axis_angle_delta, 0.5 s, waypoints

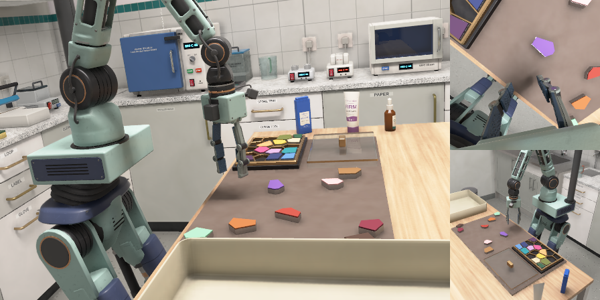R 372 9 86, 1 1 -100, 85 -53 0, 63. Base. Camera 683 -1064 447, -28 92 -27, 96 25 -12

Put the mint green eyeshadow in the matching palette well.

position: -1.0 -16.4 -0.1; rotation: -0.01 0.00 -1.00 34.7
